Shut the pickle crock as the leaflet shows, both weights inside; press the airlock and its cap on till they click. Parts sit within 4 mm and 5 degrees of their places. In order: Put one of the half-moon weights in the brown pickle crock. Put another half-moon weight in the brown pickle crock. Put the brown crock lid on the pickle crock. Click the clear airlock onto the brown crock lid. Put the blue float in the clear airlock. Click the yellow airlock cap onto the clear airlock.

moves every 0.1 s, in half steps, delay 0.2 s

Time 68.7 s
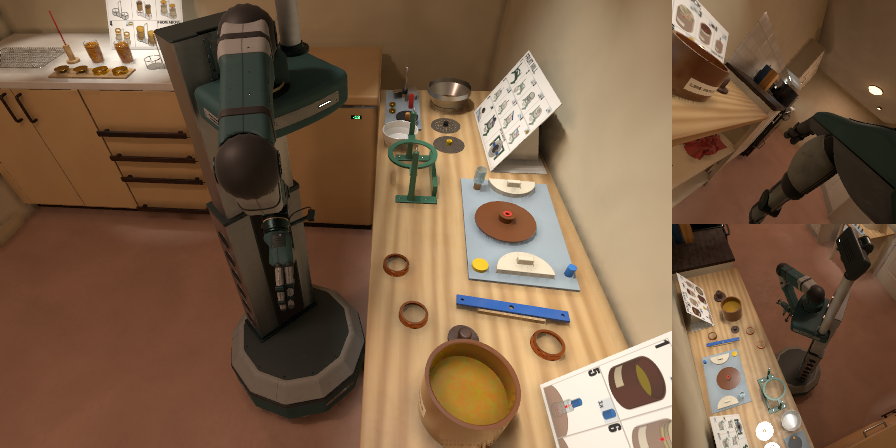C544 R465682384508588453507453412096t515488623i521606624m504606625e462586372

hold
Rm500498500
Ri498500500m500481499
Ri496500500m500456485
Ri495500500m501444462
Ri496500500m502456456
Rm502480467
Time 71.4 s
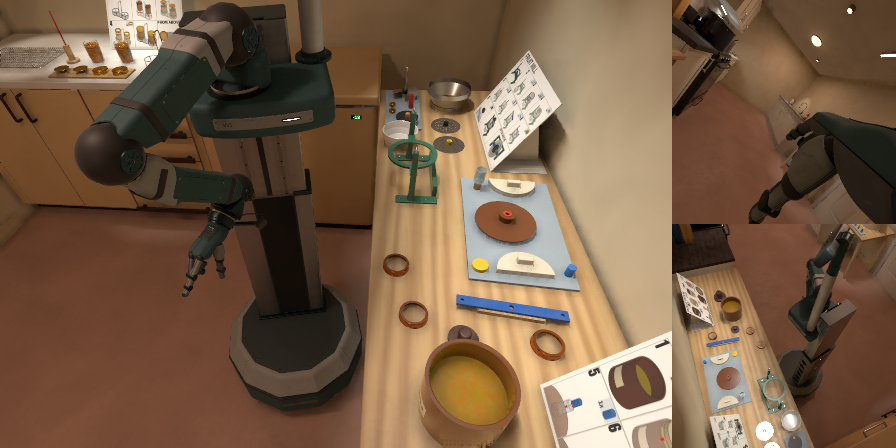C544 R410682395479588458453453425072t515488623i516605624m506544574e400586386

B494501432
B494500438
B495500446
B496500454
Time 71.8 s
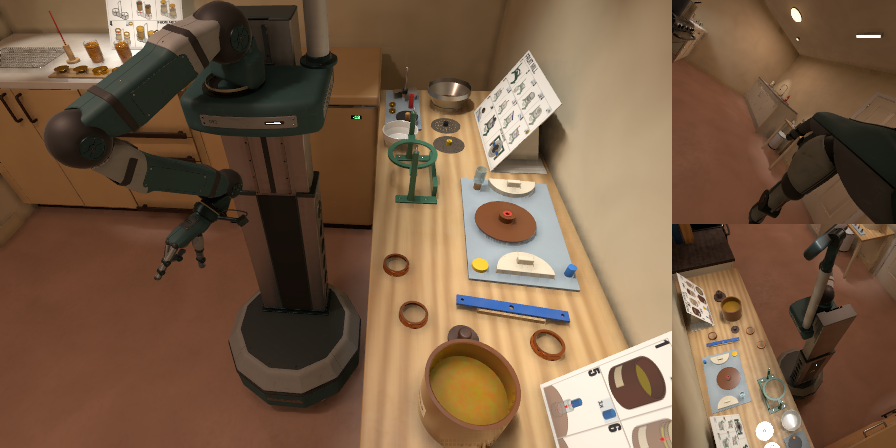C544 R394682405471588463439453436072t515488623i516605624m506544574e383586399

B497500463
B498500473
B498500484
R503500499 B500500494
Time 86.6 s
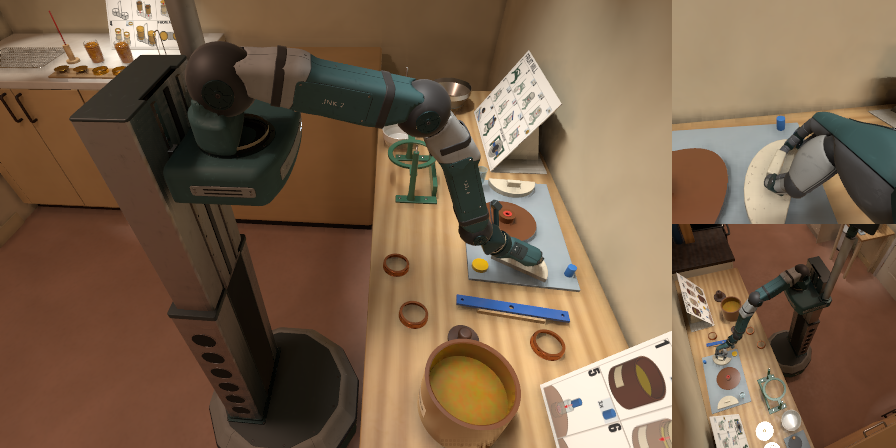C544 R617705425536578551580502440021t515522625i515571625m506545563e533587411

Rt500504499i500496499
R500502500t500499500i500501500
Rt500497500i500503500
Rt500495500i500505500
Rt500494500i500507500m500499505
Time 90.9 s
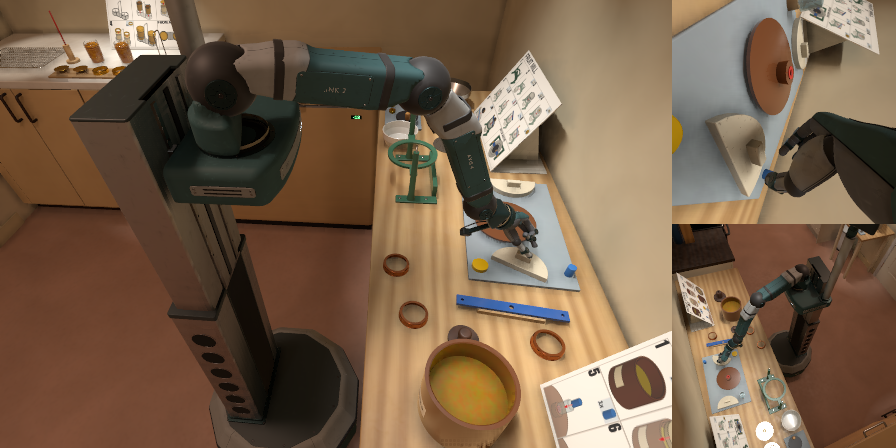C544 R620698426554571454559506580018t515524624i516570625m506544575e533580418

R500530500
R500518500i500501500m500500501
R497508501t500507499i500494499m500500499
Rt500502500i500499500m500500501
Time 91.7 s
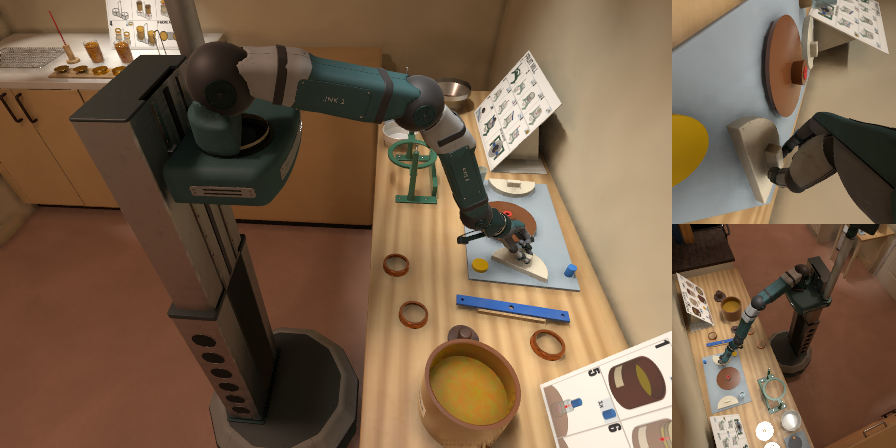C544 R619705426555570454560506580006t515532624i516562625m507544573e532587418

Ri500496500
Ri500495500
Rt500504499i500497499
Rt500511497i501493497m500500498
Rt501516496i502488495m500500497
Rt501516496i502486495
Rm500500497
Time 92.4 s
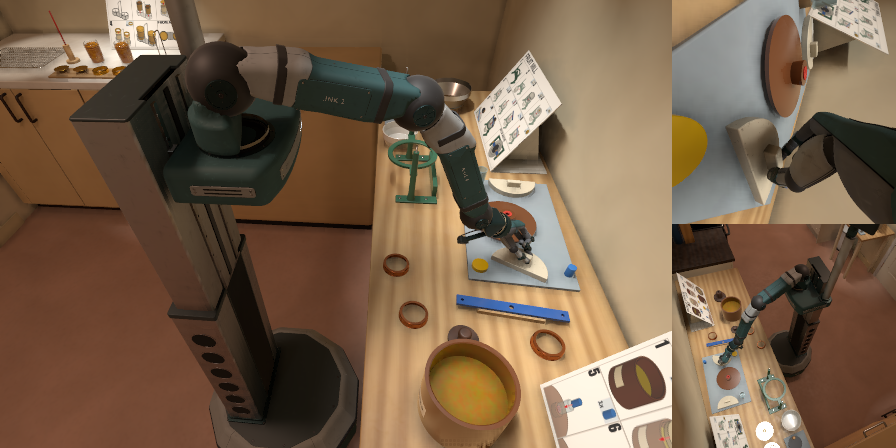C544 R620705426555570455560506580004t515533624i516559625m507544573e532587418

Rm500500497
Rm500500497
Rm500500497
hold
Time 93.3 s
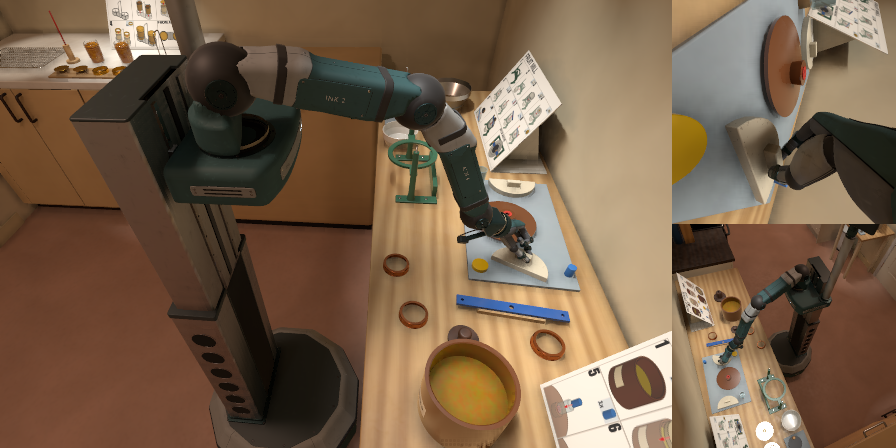C544 R620702426555570455560506580003t515534624i516560625m507544566e533584418

R484432473503508502500
R471434448507514504500
R461442427510520506500
R455448414512524508500
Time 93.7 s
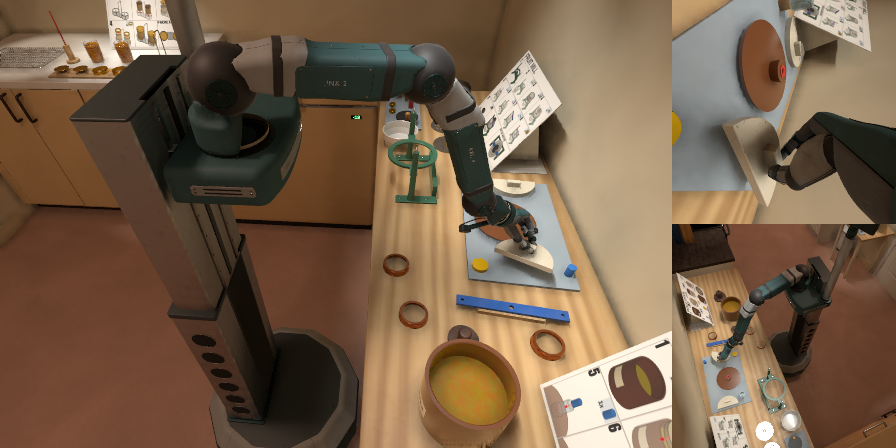C544 R616690421552572454563504577004t516534624i516560625m507545563e535569416

R452454408512526508500
R451456407512526508500
R450458404512528508500
R450460404512528508500
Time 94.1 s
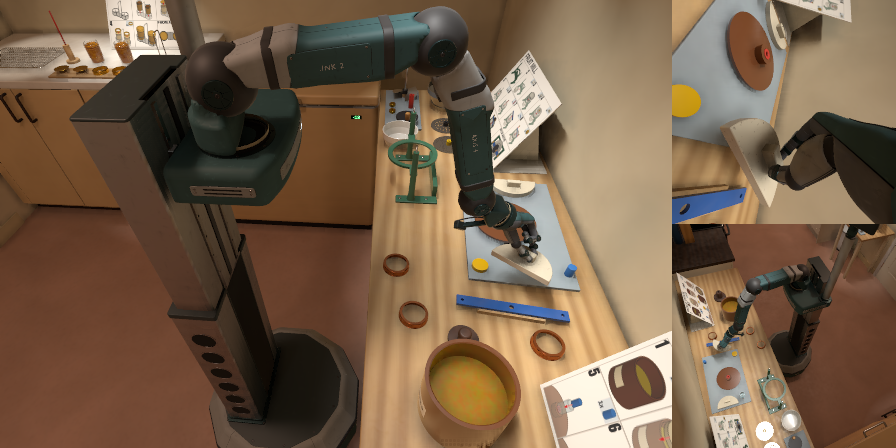C544 R606680403539578452576502565004t516534624i516560625m507545563e534554407

R448462403512530508500
R449464401513530506500
R449464401511532505500
R448466400511532505500
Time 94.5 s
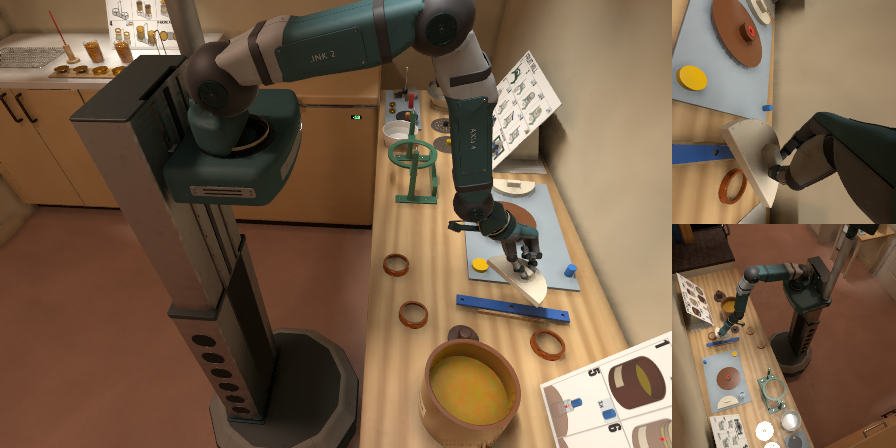C544 R596673384526584452588500548004t516534624i516560625m507545563e531542396

R447468402514534504500
R447468402514534504500
R448470400512534503500
R448470400512534503500
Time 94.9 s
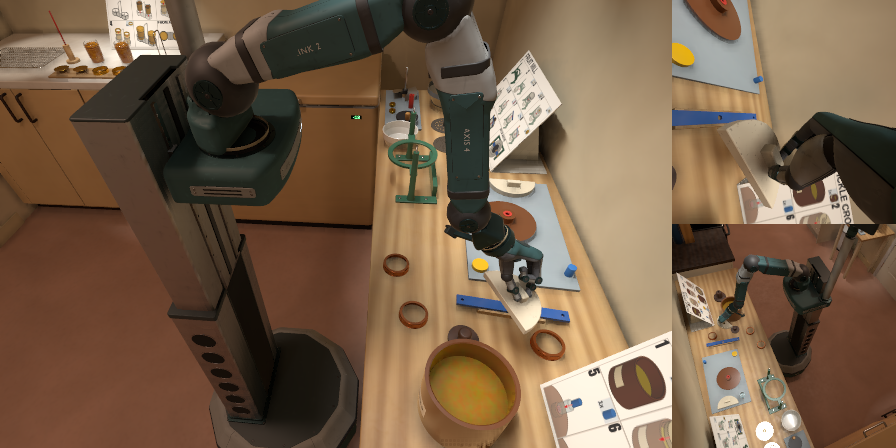C544 R584666365512589456597499526004t516534624i516560625m507545563e525534384

R447474402512536503500
R447476402513536501500
R447480404512534500500
R448484407511534502500
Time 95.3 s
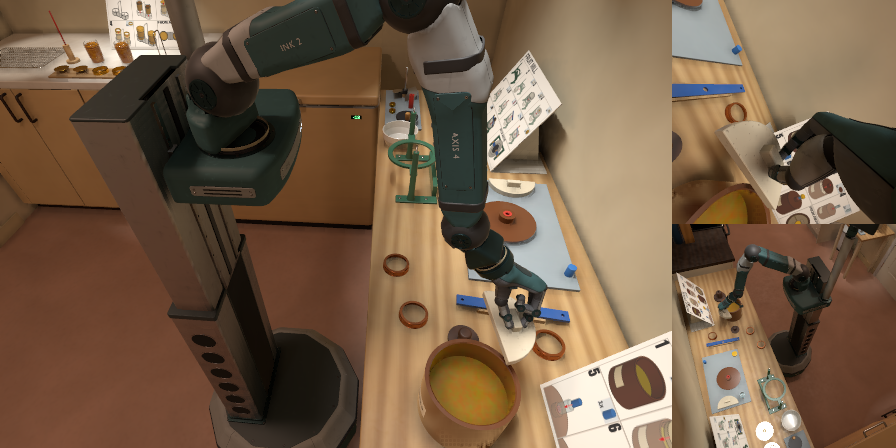C544 R573661345501593463600499500004t515534624i516560625m507545563e518528373

R454492416509530501500
R463504431507524500500
R477518459504514500500
R489524484
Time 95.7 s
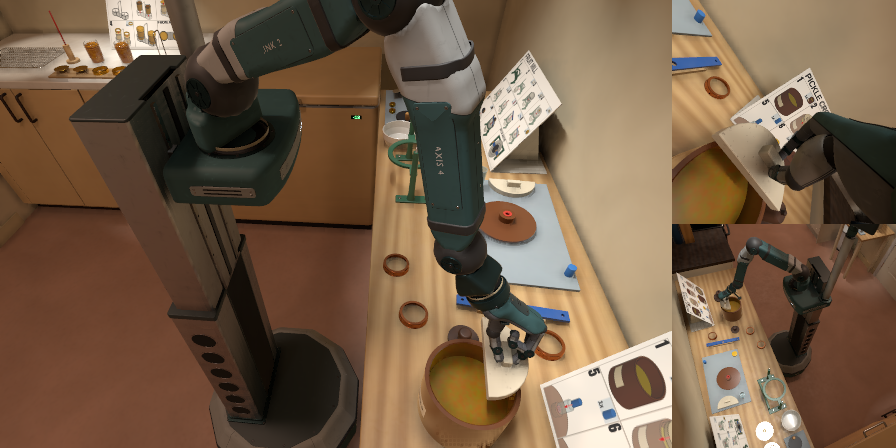C544 R564660328493595471598500479004t515534624i516560625m507545563e512527364

R498514496500502500500
R498504499
hold
hold
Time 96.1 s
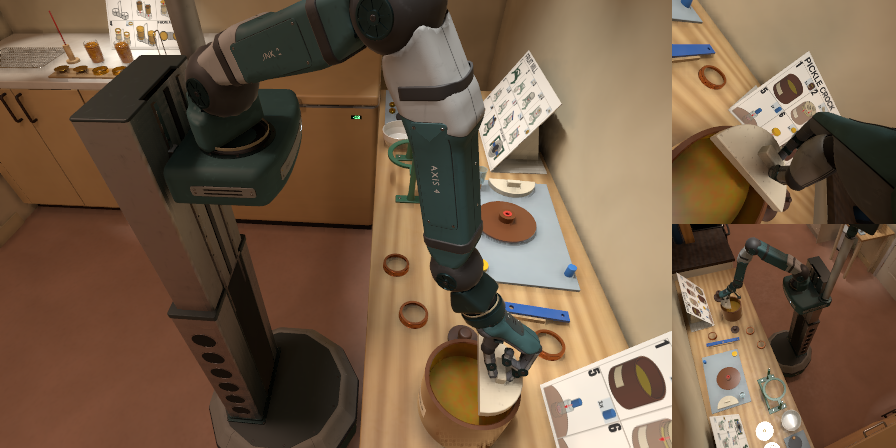C544 R563664326492596472597501476004t515534624i516560625m507545563e513529362

hold
hold
hold
R501496503
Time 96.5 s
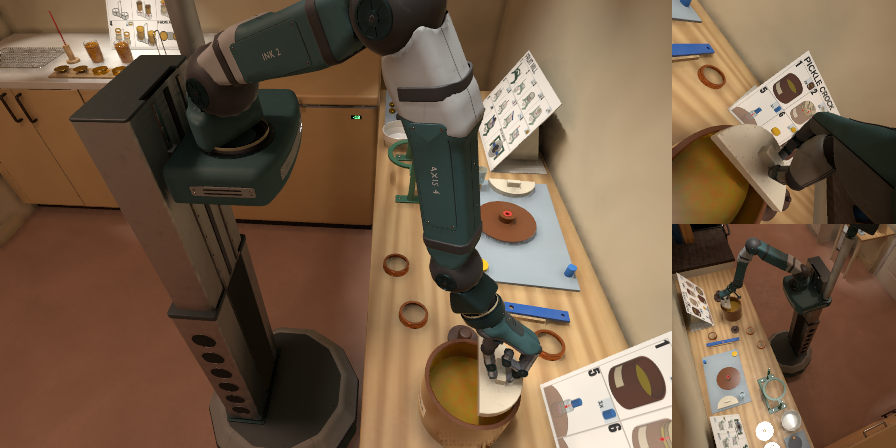C544 R563664326492596472597501476004t515534624i516560625m507545563e513530362

hold
hold
hold
R498514503
R496530502503502499500
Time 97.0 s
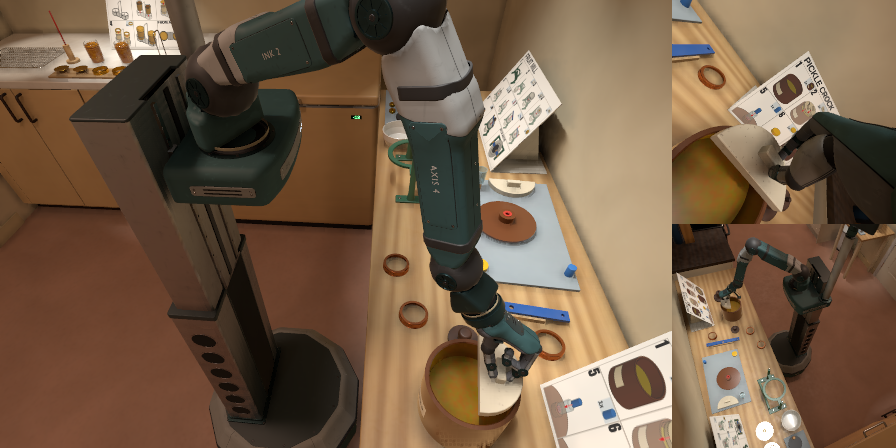C544 R563664326492596472597501476004t515534624i516560625m507545563e513529362

R496540502
R499542502
R499544502
R499542502
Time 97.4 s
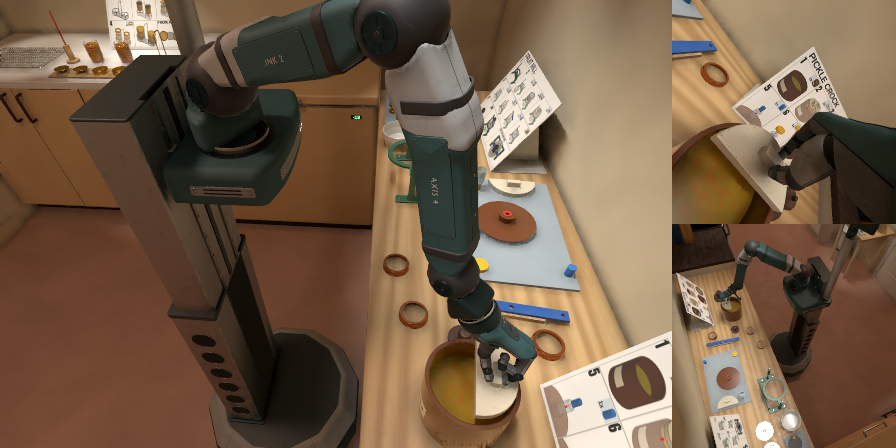C544 R562670326492596473597501475004t515534624i516560625m507545563e515536360

R499540502
R500540500
R502536501
R502530501
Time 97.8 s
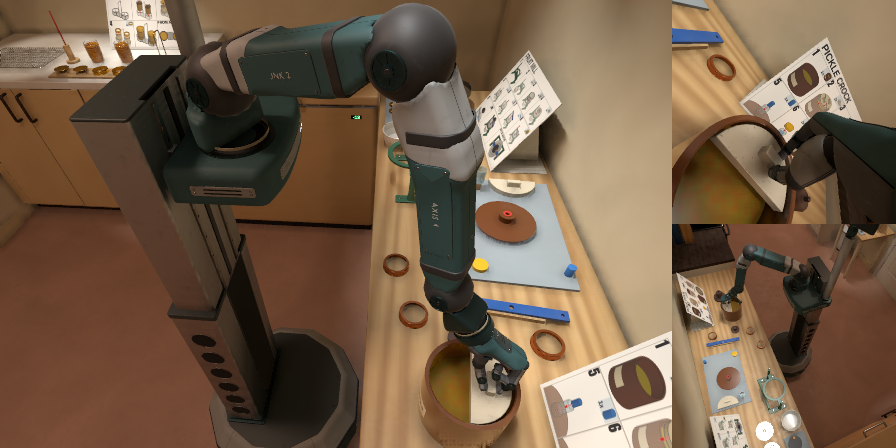C544 R562680327492596473597501475003t515534624i516560625m507545563e517544358

R501516503
hold
R501498503
hold
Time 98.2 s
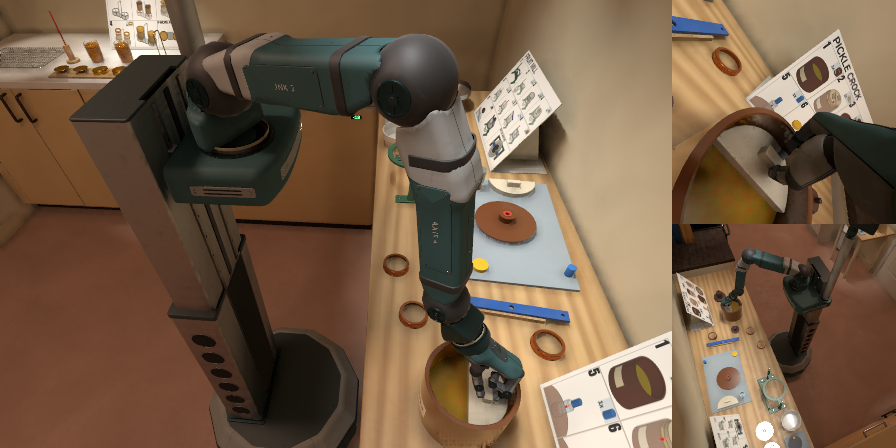C544 R562685327492596473597501475003t515534624i516560625m507545563e518549358

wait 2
R500500500t500507498i501493498
Rt500499500i500499500
Rt500498500i500502500
Rt500496500i500504500
Rt500495500i500506500m500500502
Rt500495500m500497504
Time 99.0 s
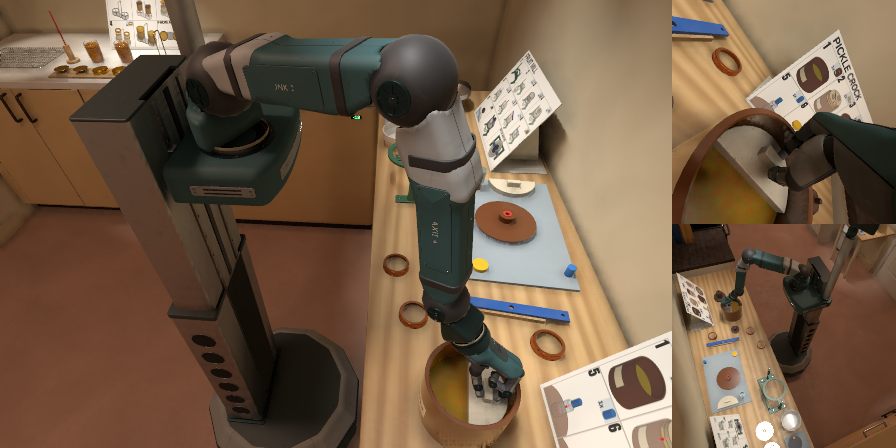C544 R562685327492596473597501475007t515531624i516562625m507545563e518549358

Rt500497500m500500505
Ri500501500m500498506
Rm499500507
hold
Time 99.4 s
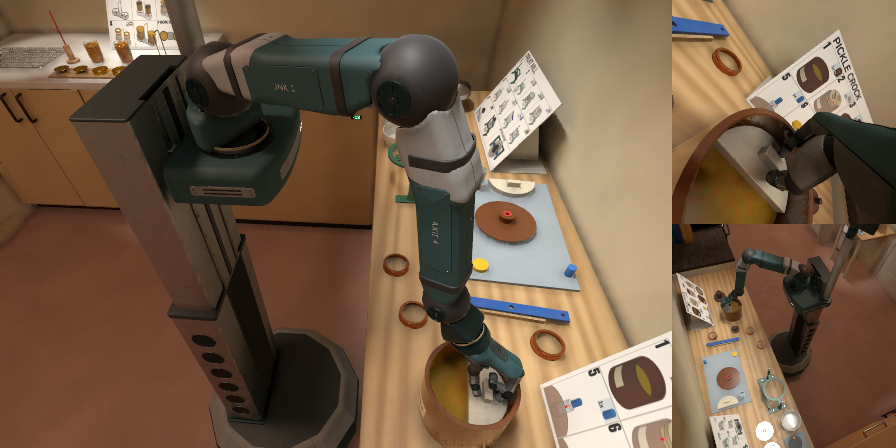C544 R562685327492596473597501475013t515527624i515567626m507544568e518549358

Rm499501504
hold
hold
R500476500m500500501
R501452503
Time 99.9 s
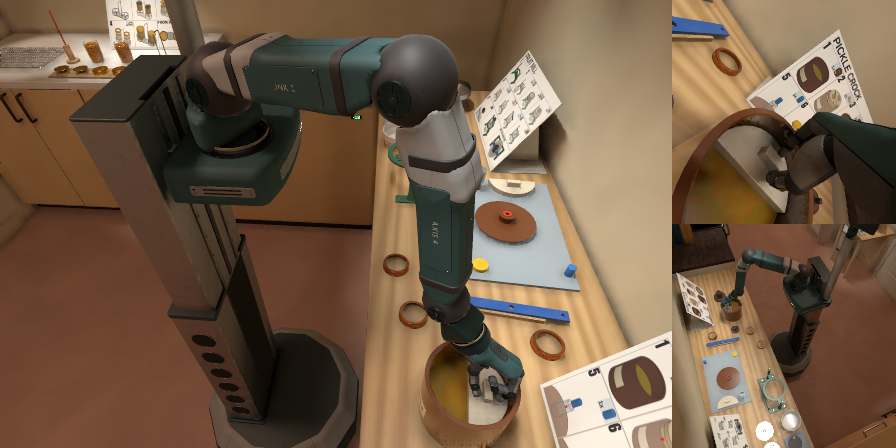C544 R562685327492596473597501475013t515527624i516567626m506544573e518549358

R509432520498494499500
R517428544496486500500
R528438571491476499500
R537454590489470498500
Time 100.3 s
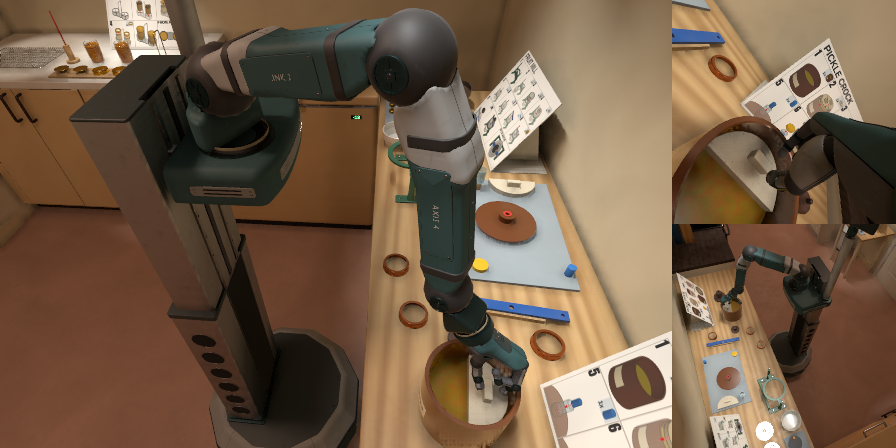C544 R564675329494596472598500478013t515527624i516567626m506543574e517537362

R541462600488466497500
R543464604488466497500
R543464604489466495500
R543466604489466495500
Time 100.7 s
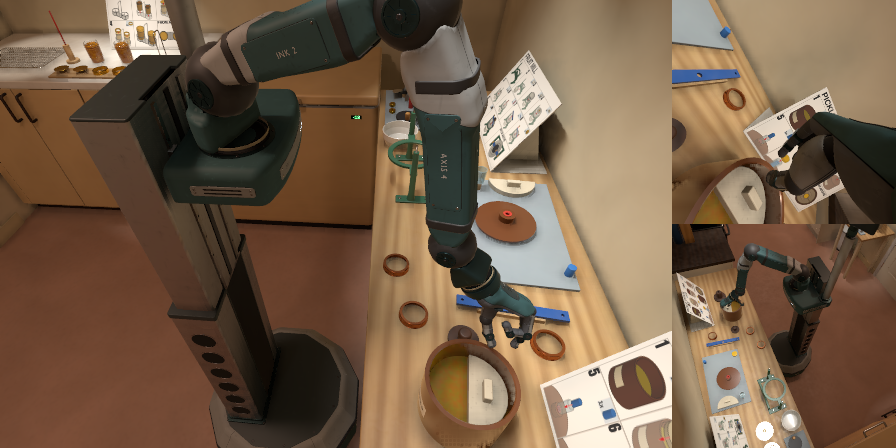C544 R571665348502593463600498500013t515527624i516567626m506543574e520529375

R542468605489466495500
R544466606490466494500t500499500i499500500
R542468605490468494500
R542468605490468494500
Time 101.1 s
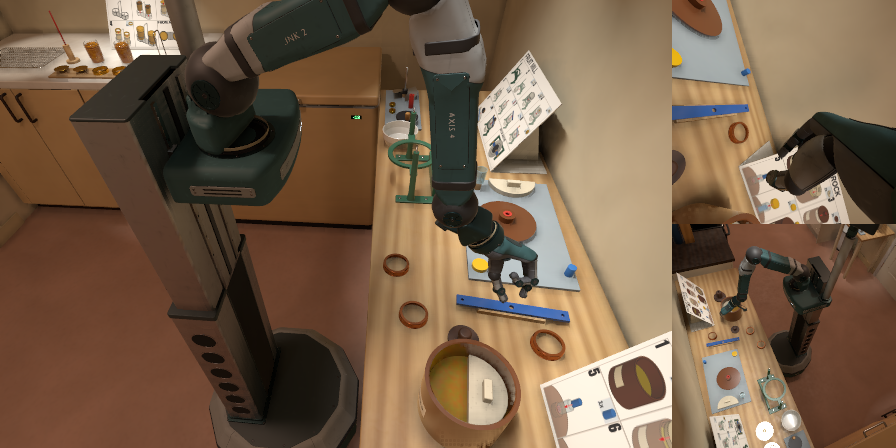C544 R580657369516589457597495525013t515527624i516567626m506543574e522525388

R542468605488468492500
R542468605488468492500i500501500
R542468605489470491500
R541468607489470491500
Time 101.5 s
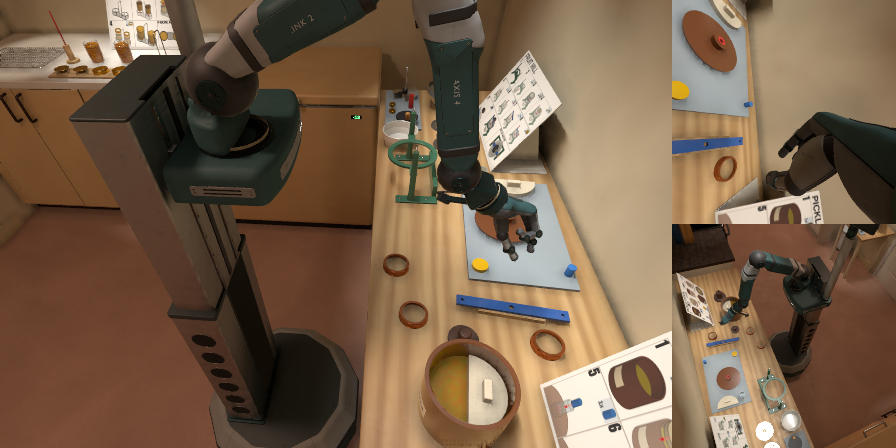C544 R590650390530584455588494548014t515526624i515567626m506543574e522522401

R542470605489470491500
R542470605489472491500t500499500
R540470604492474490500
R540470604492474490500
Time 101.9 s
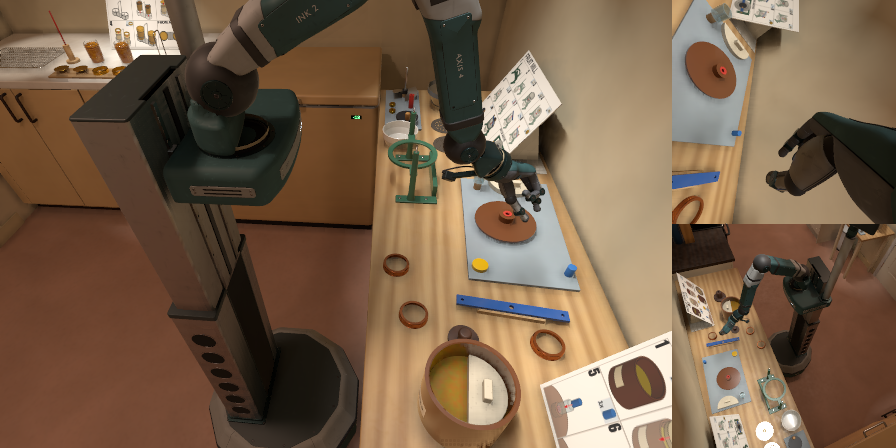C544 R599643411545578457575493566015t515526624i515568626m506543574e521520412

R542470605490474489500
R542470605490474489500
R540470604491476487500
R540472604491476487500
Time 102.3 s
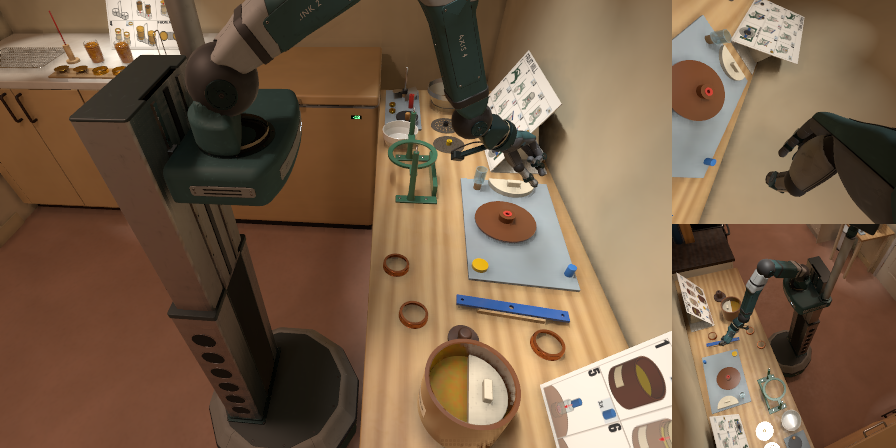C544 R608637433558571461561494579016t515525624i515568626m506543574e520521421

R540472604491478487500
R540470604491478487500t500499500i500501500
R540472604491480487500
R540472604491480487500
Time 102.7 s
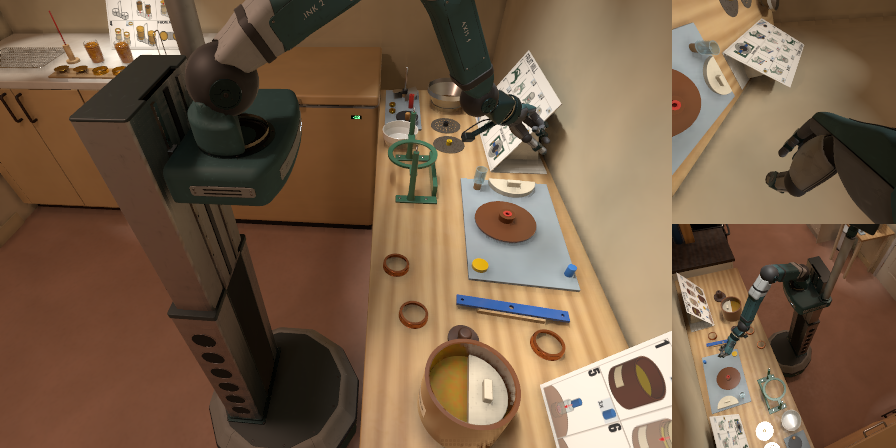C544 R618630454570563467546495589016t515525624i515568626m506543574e520525430

R540472604493480486500
R540472604493482486500
R540474604494482487500
R540476601494484487500
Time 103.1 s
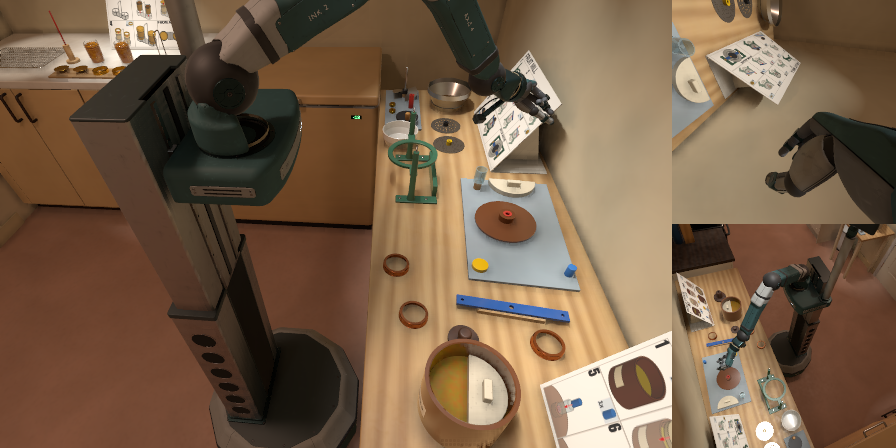C544 R627624476580554474532497595017t515525624i515569626m506543574e521531438

R534480591494486487500
R530484579495488490500
R522490559497490491500
R514496542497494493500
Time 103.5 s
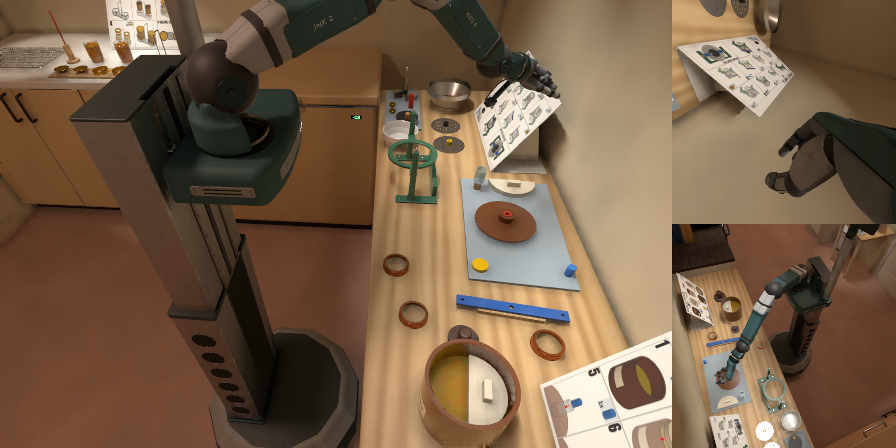C544 R635619496587546481522499598017t515525624i515569626m506543574e522542444

R506498520
hold
R499500502
hold
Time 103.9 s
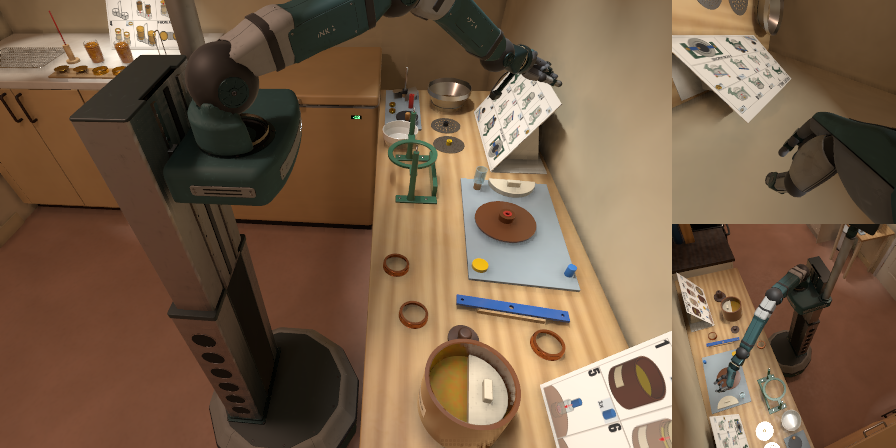C544 R638618503589542483518500598017t515525624i515569626m506543574e522546446

hold
hold
hold
R499500497
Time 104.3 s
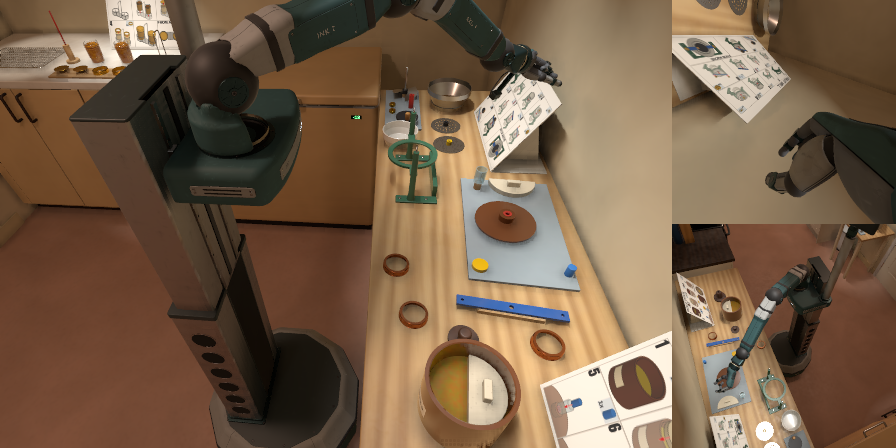C544 R638618504589542484518500598017t515525624i515569626m506543574e522546446

hold
hold
R498500499
hold
hold
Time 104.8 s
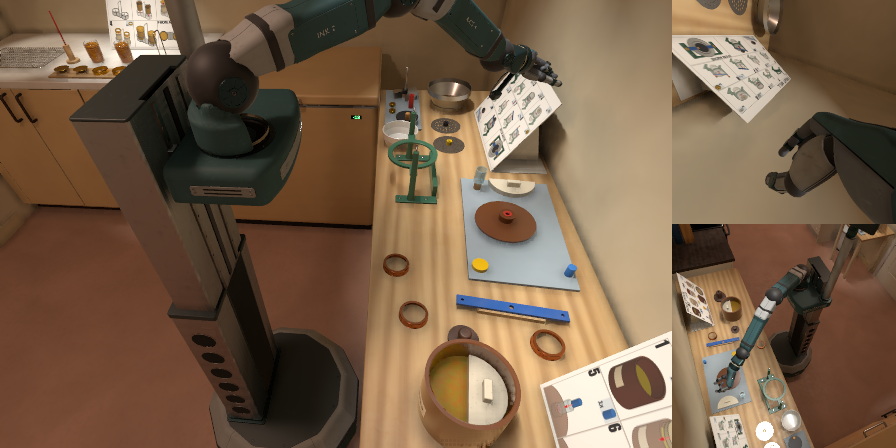C544 R638618503589542483518500598017t515525624i515569626m506543574e522546446

R500502500
R500508500e500508500
R500516500e500518500
R500526500e500526500
R500534500e500534500
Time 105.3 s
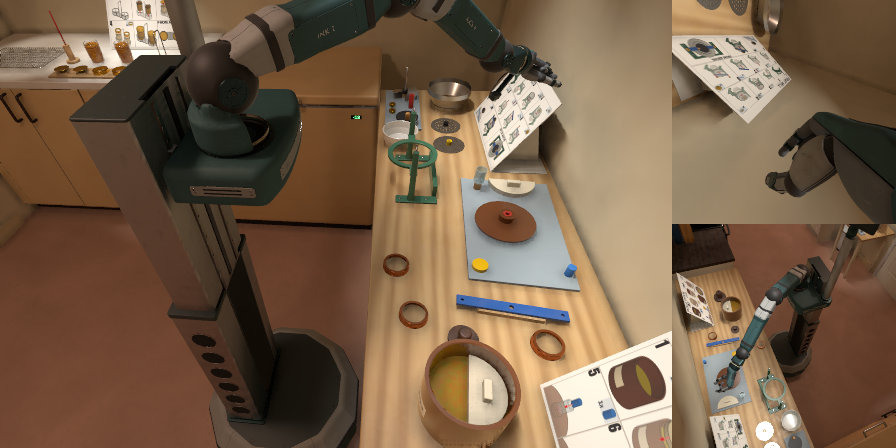C544 R638619503589542484518500598017t515525624i515569626m506543574e522548446

R500542500e500542500
R500550500e500548500
R500550500e502548501
R500544500e500542500
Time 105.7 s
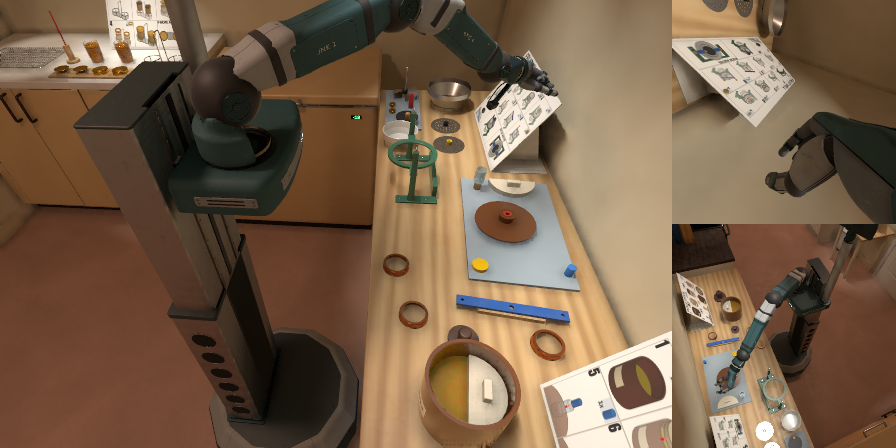C544 R638627503589542484518500598017t515525624i515569626m506543574e522556447

R498536499e500538500
R498540499e500540500
R500540500e500542500
R501542498e500542500
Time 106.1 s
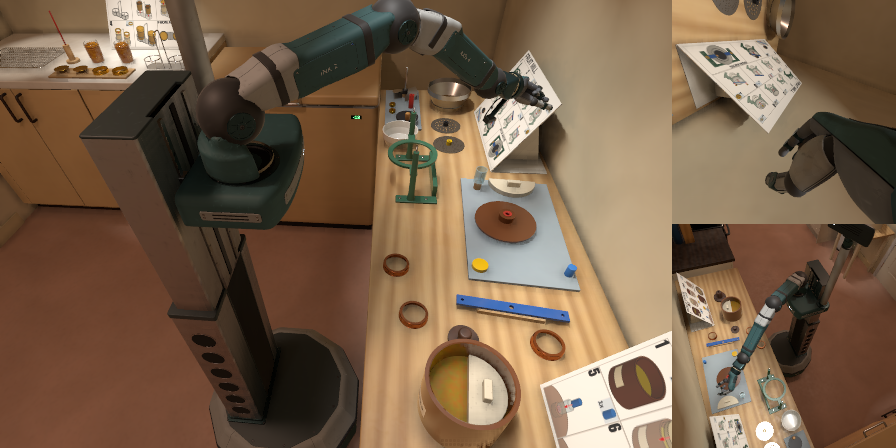C544 R638637503589542484518500598017t515525624i515569626m506543574e522565447

R501542498e500542500
R500542500e500542500
R500538500e500540500
R500538500e500540500
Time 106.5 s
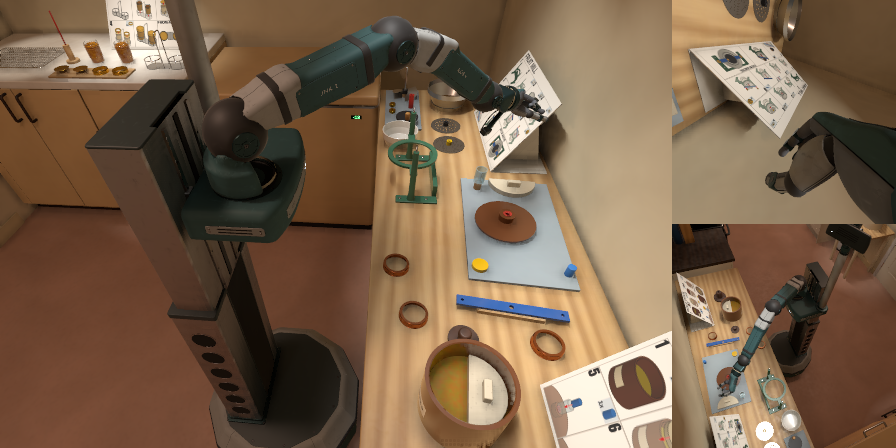C544 R638646503589542483518500598017t515525624i515569626m506543574e522574447

R500538500e500540500
R500538500e500540500
R498542499e500542500
R498546499e500544500
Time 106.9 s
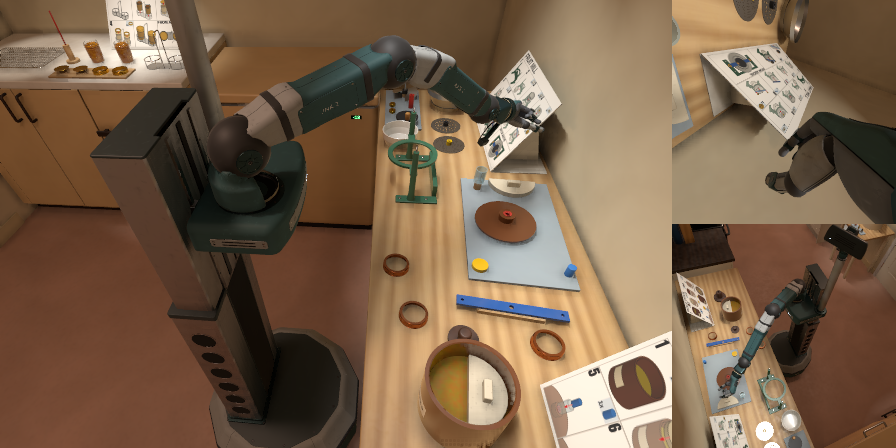C544 R638654503589542483518500598017t515525624i515569626m506543574e522583447

R500546500e500546500
R500544500e500546500
R500544500e500544500
R500538500e500540500
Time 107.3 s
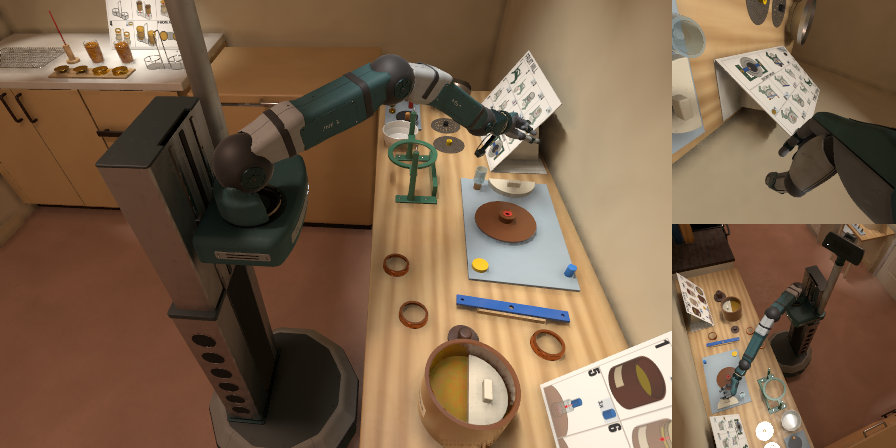C544 R638664503589542483518500598017t515525624i515569626m506543574e522592447

R500540500e500540500
R500540500e500540500
R500538500e500538500
R500536500e500538500
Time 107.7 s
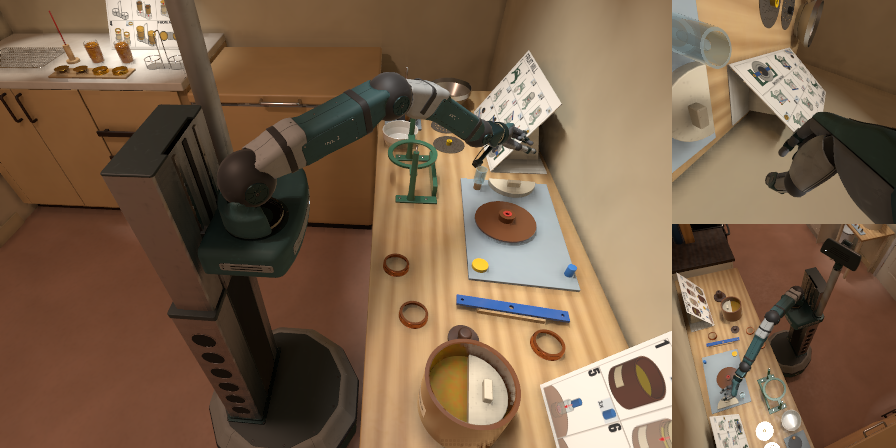C544 R638672503589542483518500598017t515525624i515569626m506543574e522601447

R498538499e500538500
R498540499e500540500
R500538500e500540500
R500532500e498536499
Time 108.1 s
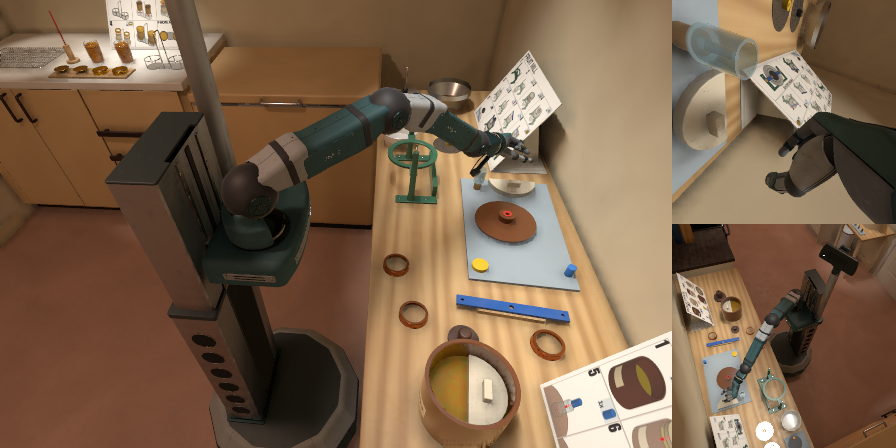C544 R638681503589542484518500598017t515525624i515569626m506543574e522609447

R500522500e498526499
R500512500
hold
hold
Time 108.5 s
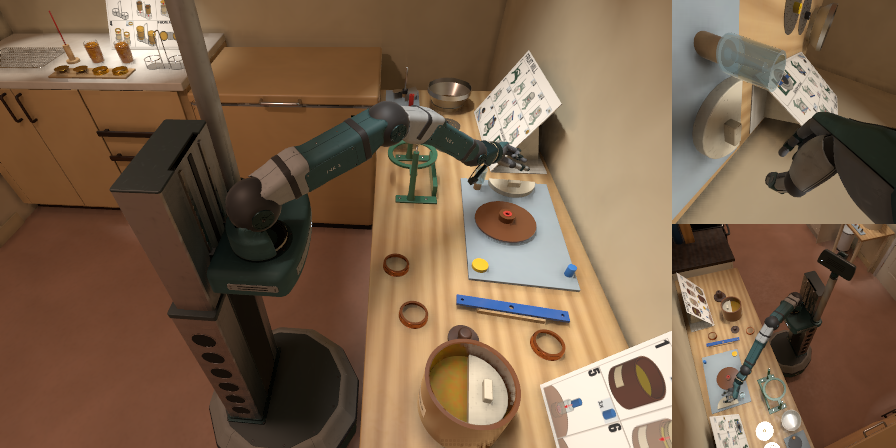C544 R638686503589542484518500598017t515525624i515569626m506543574e522614446

hold
hold
R500496500501500503500
R500494500500502507500
R501506503501504517500
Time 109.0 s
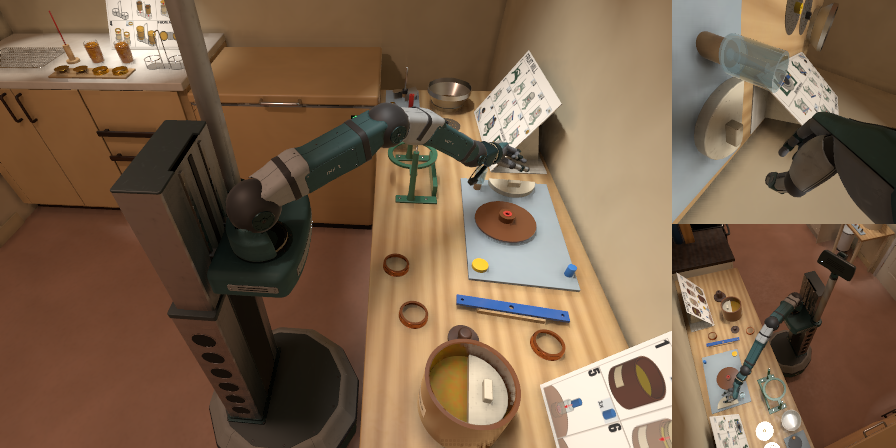C544 R638687503589542483518500598017t515525624i515569626m506543574e522614446

R501524506503506525500
R503534507503508528500
R503534507502508530500
R501530506500508526500
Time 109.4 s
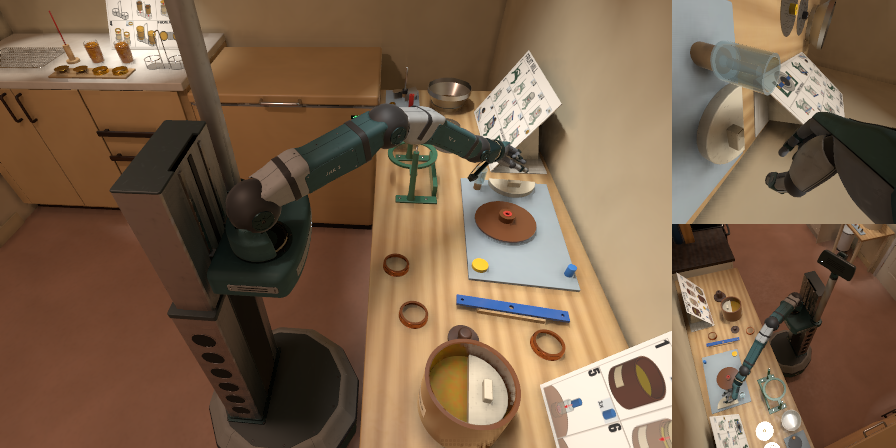C544 R638690504582554481521502598017t515525624i515569626m506543574e523618447

R501524506500506522500
R501518506502506515500
R501514503501504510500
hold
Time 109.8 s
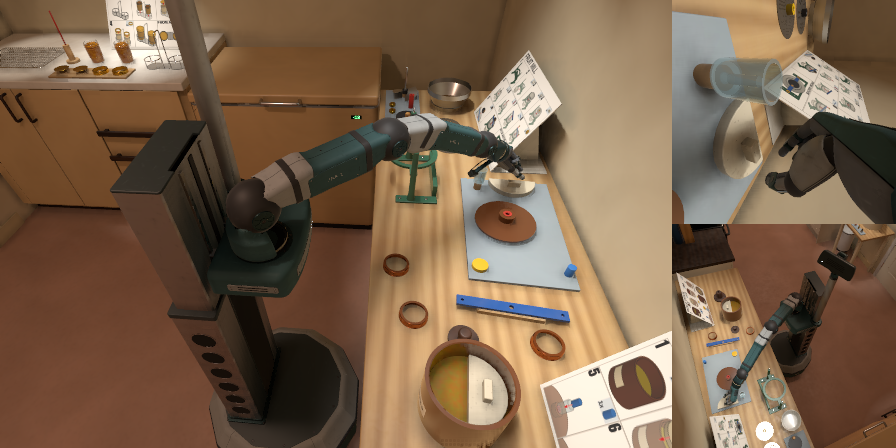C544 R638696505570568477526506596017t515525624i515569626m506543574e524628448

hold
hold
hold
hold
